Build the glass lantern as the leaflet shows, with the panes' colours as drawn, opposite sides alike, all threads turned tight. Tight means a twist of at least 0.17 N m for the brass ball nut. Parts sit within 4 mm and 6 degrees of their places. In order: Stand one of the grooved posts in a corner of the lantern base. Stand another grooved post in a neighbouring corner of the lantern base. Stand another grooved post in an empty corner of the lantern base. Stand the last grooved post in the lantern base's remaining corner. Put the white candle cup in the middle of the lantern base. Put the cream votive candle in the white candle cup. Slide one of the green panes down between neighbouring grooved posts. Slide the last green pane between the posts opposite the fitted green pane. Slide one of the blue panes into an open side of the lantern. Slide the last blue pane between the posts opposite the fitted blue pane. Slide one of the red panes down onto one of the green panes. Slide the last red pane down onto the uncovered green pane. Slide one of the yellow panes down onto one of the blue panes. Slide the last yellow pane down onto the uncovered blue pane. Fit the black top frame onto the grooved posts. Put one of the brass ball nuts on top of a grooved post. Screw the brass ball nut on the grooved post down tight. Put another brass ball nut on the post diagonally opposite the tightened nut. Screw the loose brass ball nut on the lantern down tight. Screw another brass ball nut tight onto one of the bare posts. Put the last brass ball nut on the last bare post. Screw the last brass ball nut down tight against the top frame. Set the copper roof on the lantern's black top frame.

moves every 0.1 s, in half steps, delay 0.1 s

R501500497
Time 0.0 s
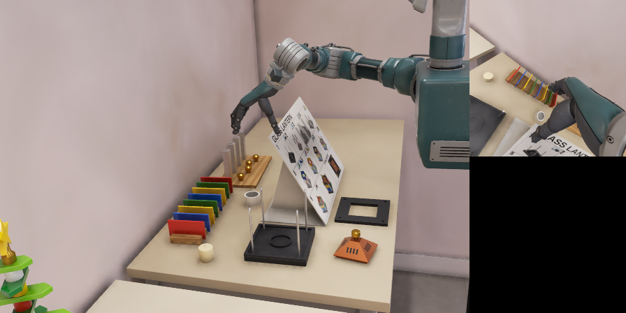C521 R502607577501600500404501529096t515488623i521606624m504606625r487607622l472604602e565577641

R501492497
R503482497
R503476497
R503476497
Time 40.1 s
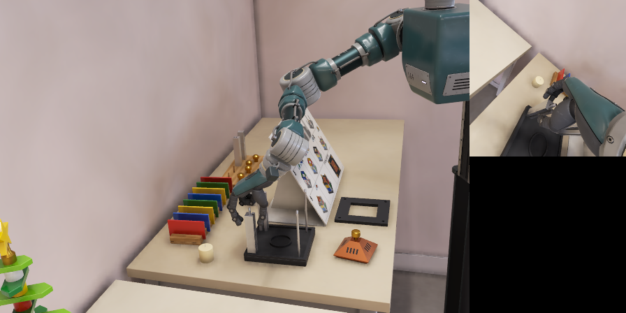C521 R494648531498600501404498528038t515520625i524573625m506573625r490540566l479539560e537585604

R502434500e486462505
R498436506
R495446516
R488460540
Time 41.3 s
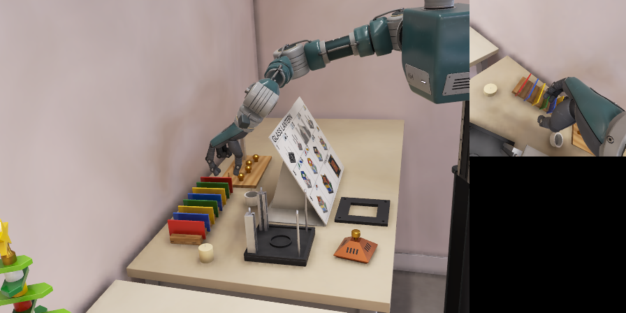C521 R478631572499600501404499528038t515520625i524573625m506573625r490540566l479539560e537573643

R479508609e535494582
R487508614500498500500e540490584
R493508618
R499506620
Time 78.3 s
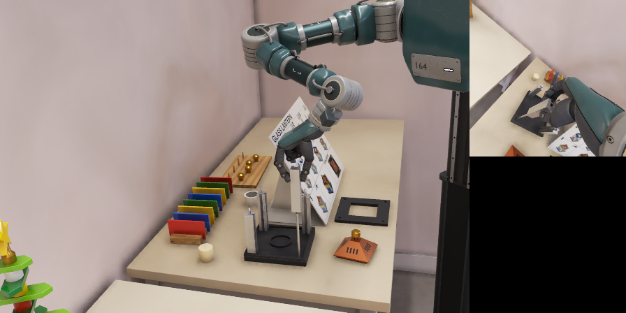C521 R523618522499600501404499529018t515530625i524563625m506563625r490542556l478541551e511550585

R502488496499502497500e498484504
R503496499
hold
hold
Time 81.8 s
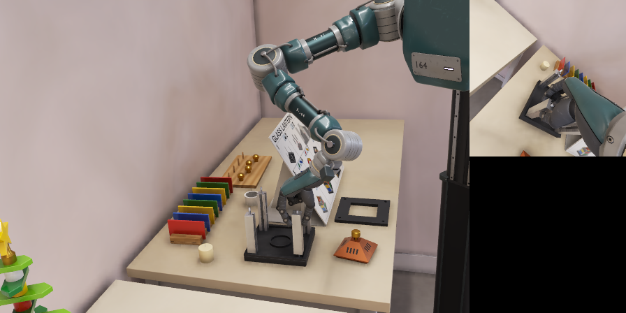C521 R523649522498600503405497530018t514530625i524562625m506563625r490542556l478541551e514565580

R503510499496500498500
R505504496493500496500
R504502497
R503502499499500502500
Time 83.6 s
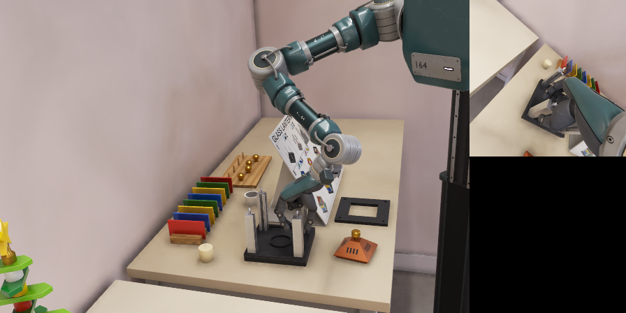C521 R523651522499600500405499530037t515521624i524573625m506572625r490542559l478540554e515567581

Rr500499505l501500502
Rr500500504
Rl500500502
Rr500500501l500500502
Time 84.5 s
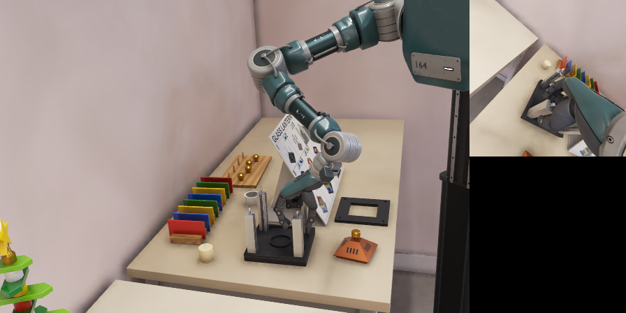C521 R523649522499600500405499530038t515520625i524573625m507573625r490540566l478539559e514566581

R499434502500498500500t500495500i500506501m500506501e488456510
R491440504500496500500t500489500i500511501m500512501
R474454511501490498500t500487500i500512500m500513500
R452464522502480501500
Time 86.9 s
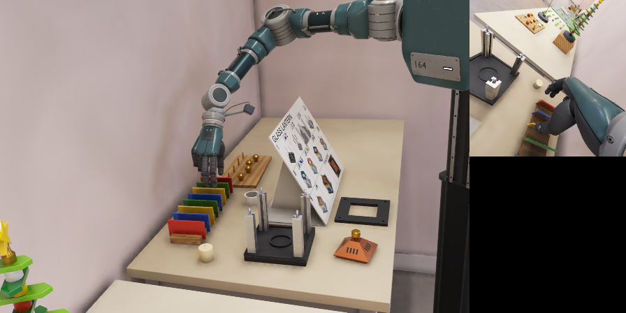C521 R475637574500600500482500402066t515506625i524587625m507587625r490540566l478539560e532548645

R560510597500424500500
R565518595502422501500
R562526589502426501500
R555534581503438499500
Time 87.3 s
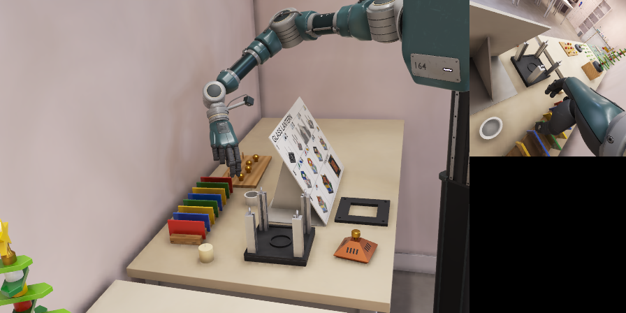C521 R486639594499600499536500407066t515506625i524587625m507587625r490540566l478539560e536549649

R547542570503450499500
R537552554503464499500e490510488
R530558538503474499500
R518550521500484500500
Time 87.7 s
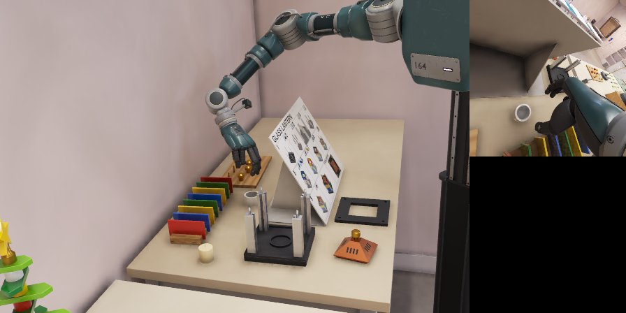C521 R495649608500600500564500423066t515506625i524587625m507587625r490540566l478539560e535551648

R511540510500492500500
R504520502
R504506500
hold
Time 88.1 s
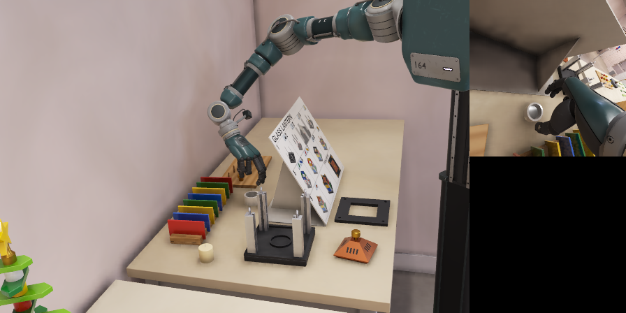C521 R496656610500600499568500427066t515506625i524587625m507587625r490540566l478539560e534554646

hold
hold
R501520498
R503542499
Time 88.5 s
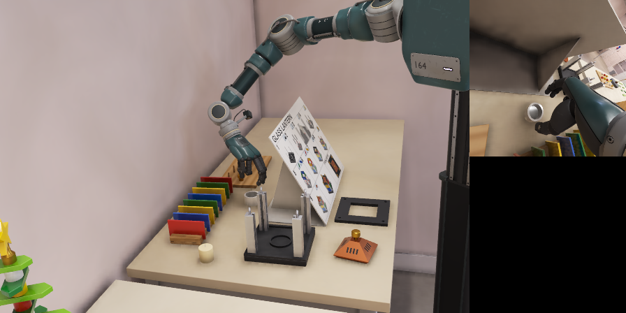C521 R497656610500600500568500427066t515506625i524587625m507587625r490540566l478539560e533555645

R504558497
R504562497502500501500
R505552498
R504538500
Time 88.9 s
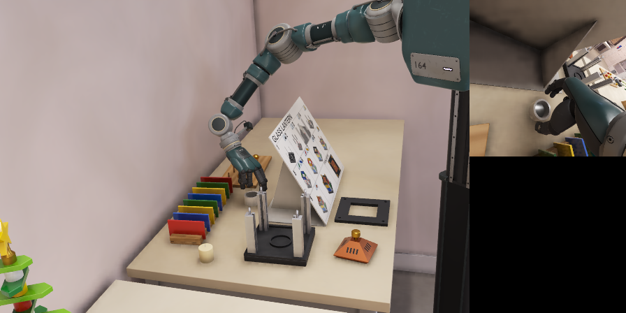C521 R497669610500600500568500427066t515506625i524587625m507587625r490540566l478539560e531563639

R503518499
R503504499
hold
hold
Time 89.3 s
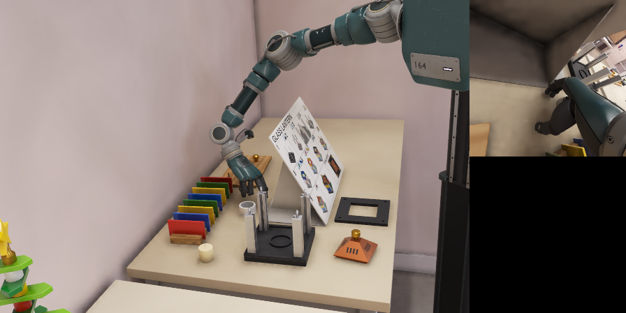C521 R497673610500600500568500427066t515506625i524587625m507587625r490540566l478539560e530564638

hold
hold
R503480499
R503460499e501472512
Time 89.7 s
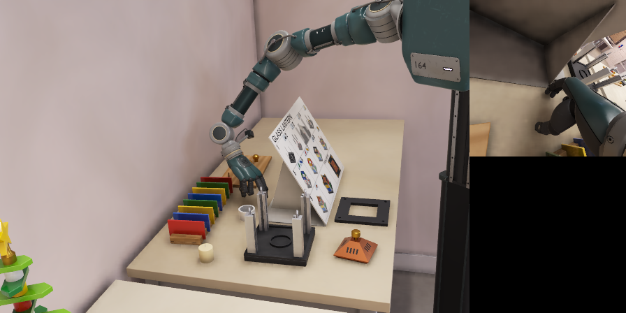C521 R497673610500600500568500427066t515506625i524587625m507587625r490540566l478539560e531564639

R503440499
R505432498
R505440498
R503454499
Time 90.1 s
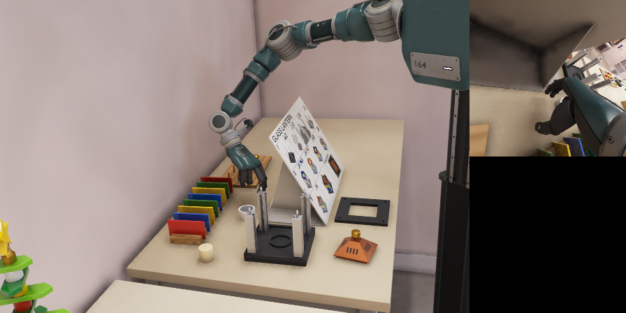C521 R497660610499600500568501427066t515506625i524587625m507587625r490540566l478539560e533555645

R501476498
R503492499
hold
hold
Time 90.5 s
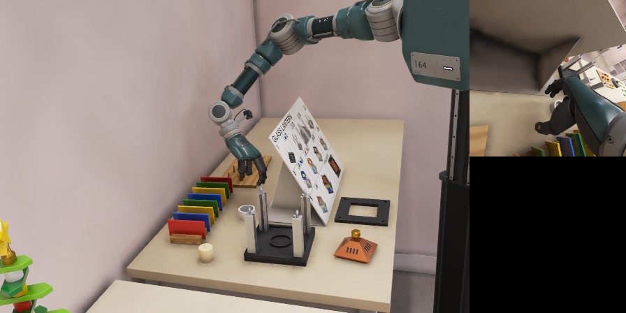C521 R497656610500600500568500427066t515506625i524587625m507587625r490540566l478539560e534554646

hold
R504482497
R502466492
R499462477
R497470462500498500500
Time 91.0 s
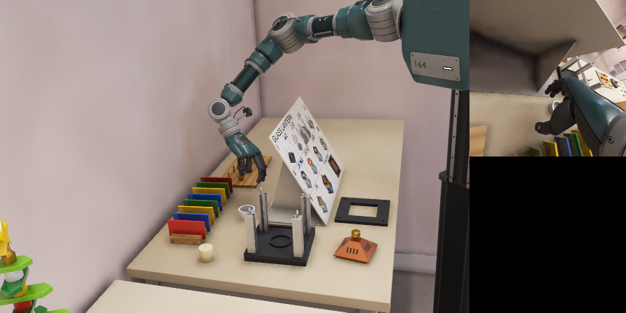C521 R497653609500600500568500427066t515506625i524587625m507587625r490540566l478539560e535552647

R491486443
R489506431
R489522426
R491530432e466524453
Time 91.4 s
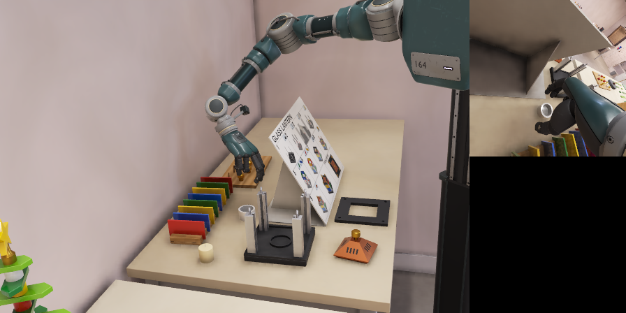C521 R494650598500600500569500428066t515506625i524587625m507587625r490540566l478539560e532553644

R494526447e470520457
R496518464
R500510482
R503502495498500499500
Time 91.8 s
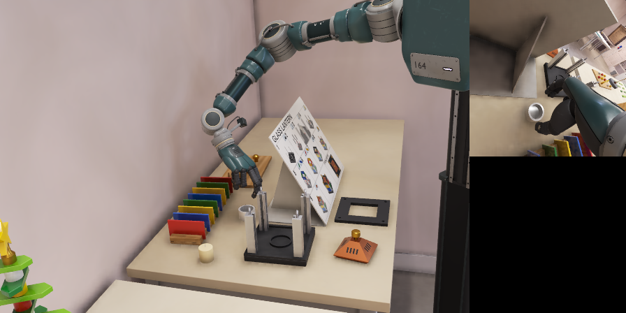C521 R492656586500600501569500428066t515506625i524587625m507587625r490540566l478539560e526557635

R503498499
hold
hold
R503518499
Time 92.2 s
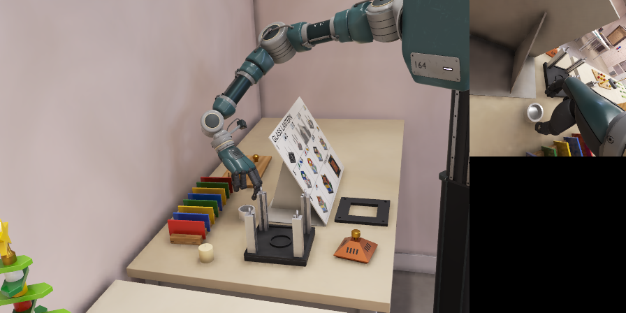C521 R492656586501600500569499428066t515506625i524587625m507587625r490540566l478539560e526558635

R503542499
R503558499
R503560499501502503500
R503552499
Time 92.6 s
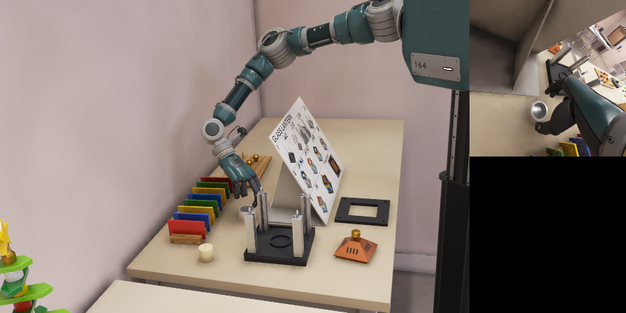C521 R492666586501600500569499428066t515506625i524587625m507587625r490540566l478539560e525564630

R504538500
R503518499
hold
R503498499
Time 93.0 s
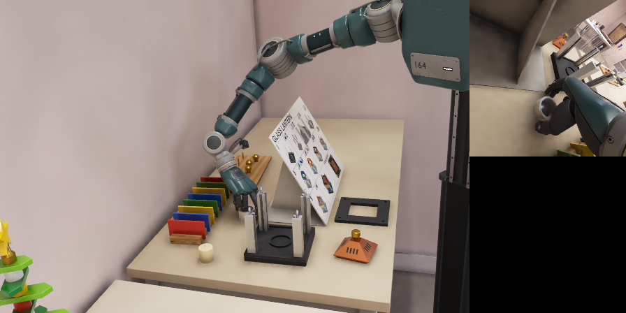C521 R492673586500600500568500427066t515506625i524587625m507587625r490540566l478539560e525568628

hold
Rt500502500i500497500m500497500
Rt500505500i500495500m500495500
Ri500495500m500495500
Rt500504500i500495500m500495500
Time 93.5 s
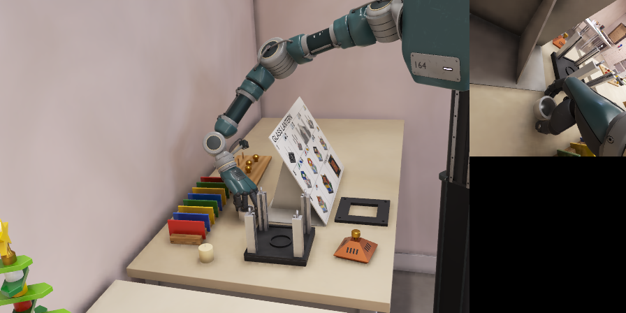C521 R492673586500600500568500427058t515510625i524582625m507583625r490540566l478539560e525568628

Rt500504500i500495500m500495500
Ri500495500m500495500
Rt500504500i500495500m500495500
Rt500504500i500495500m500495500
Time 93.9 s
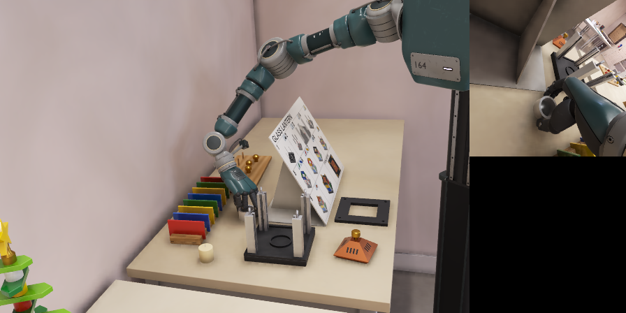C521 R492673586500600500568500427048t515514625i524576625m507577625r490540566l478539560e525568628

Rt500504500i500495500m500495500
Rt500500499i499500500m500499500
Rt500505499i499499499m500498499r500500499l501500499
Rt501510499i500497500m500497499r500500497l501500498
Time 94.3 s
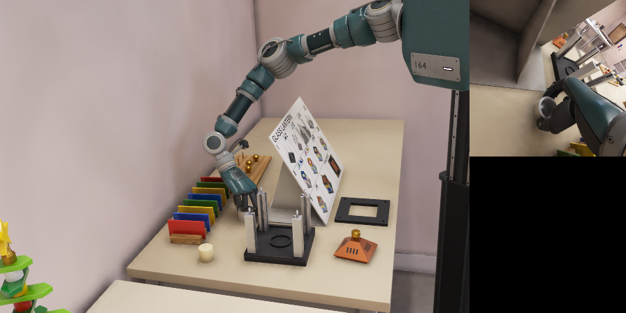C521 R492673586500600500568500427046t515514624i523574625m507575625r490540566l479539560e525568628

Rt501513499i500495500m500495499l501500497
Rr500500497
Rt500512498i499493498m499493498r500500497l501500498
Rr500500497l500500498
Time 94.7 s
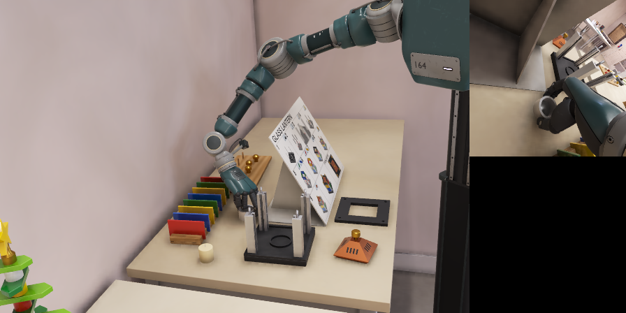C521 R492673586500600500568500427044t515516624i524574626m506575625r490540562l479539556e525568628

Ri499493499r500500497l500500498
R503496499
R503480499t501513499r500501497l500501498e496486503
R503458499500504500500e501470519
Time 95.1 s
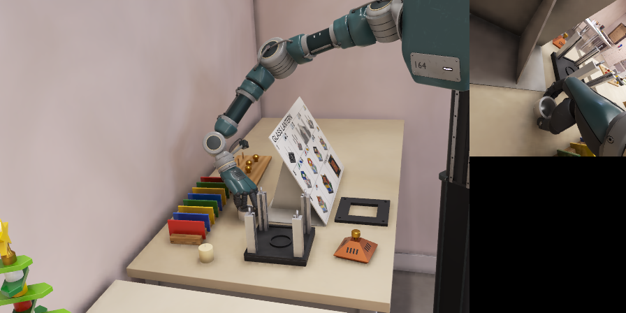C521 R492671586500600500568500427044t515515624i523573625m506574625r490540559l479540554e525567628

R503432499500518500500e512458542
R504412497500534500500i500494499r499501499l500501498e523446560
R501404494500554500500e533440567
R499406488498570499500
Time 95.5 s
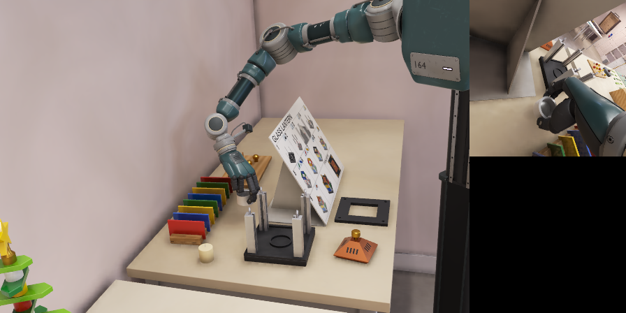C521 R492657586499600500554501416043t515516625i524573626m506575625r490541557l478541552e527558636

R497406480498580499500r500501499
R493408474498584499500
R491422466498576499500
R492440464498566499500
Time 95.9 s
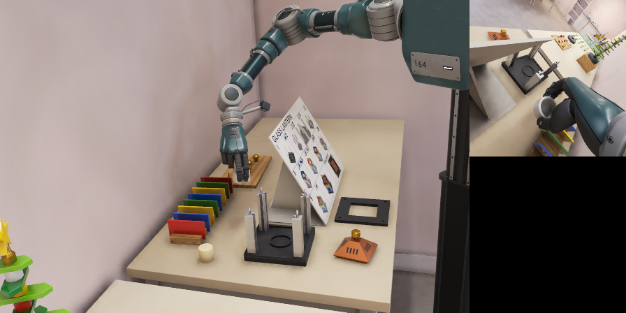C521 R490637581499600500493500400043t515516625i524573626m506575625r490542556l478541551e540546653

R489454460500558500500
R487468459500552500500
R488478455498548499500
R488484453498546499500
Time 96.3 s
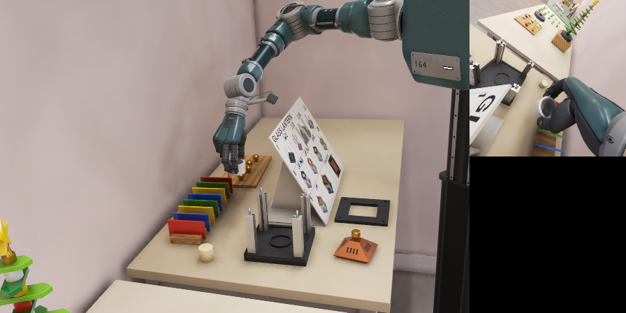C521 R487630573499600500459500409043t515516625i524573626m506575625r490542556l478541551e541545654

R493488453500546500500
R497490451500546500500
R499492450500546500500
R507492447500552500500e473526470
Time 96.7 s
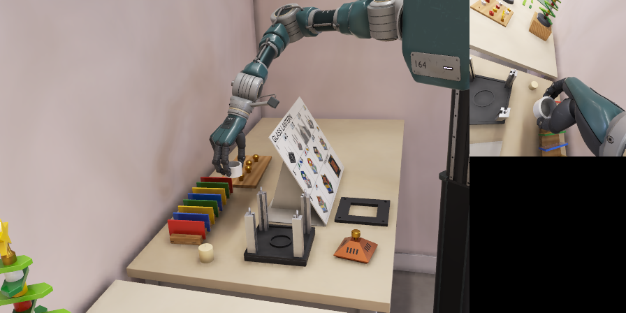C521 R485628562500600500429500430043t515516625i524573626m506575625r490542556l478541551e535547648

R523490440500562500500e466536457
R545490436500574500500e457538441
R567488441500584500500e450538424
R580492452500584500500e451542413
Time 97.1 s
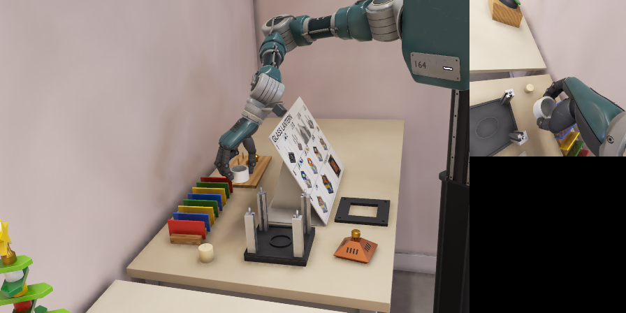C521 R493626549500600500403500475043t515516625i524573626m506575625r490542556l478541551e526554636

R582496464500576500500e459544411
R576508472502562501500e468544415
R568524477503546499500
R552542482503530499500
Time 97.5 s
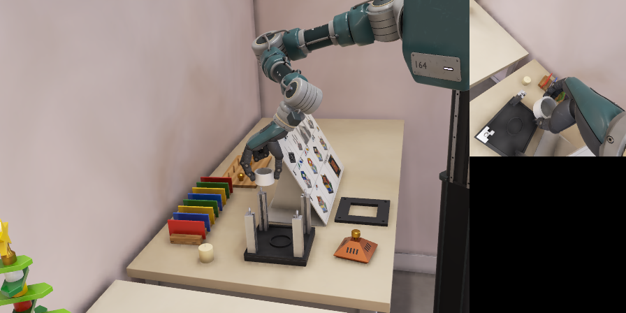C521 R506626543499600499402499518043t515516625i524573626m506575625r490542556l478541551e520561622

R530556491503516499500
R513566498
R504570500t500513498i499494499m501494499r500501499
R503570499e508526493
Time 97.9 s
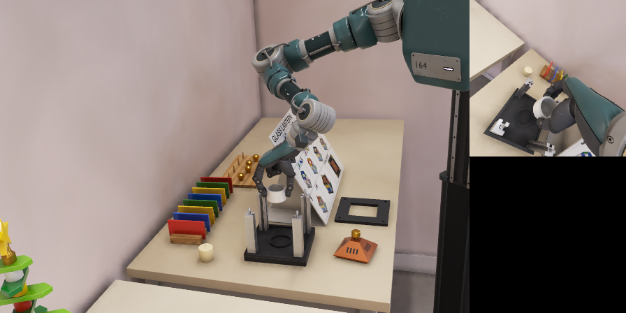C521 R512639541499600500404499528043t515516625i524573626m506575625r490542556l478541551e519570613

R503568499
R503568499500500500500
R504568500
R503562499
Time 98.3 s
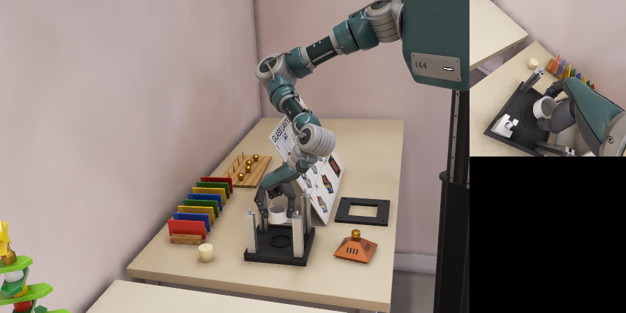C521 R512656541500600501404499528043t514516625i524573626m507575625r490543556l478541551e522579610

R503550499
R503534499
R502514501
hold
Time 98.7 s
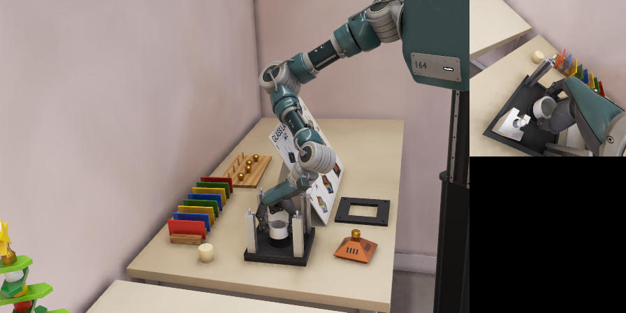C521 R512664541499600501404499528043t514516625i524573626m507575625r490543556l478541551e524582609

hold
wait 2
R505508498
R508518497
R508520497
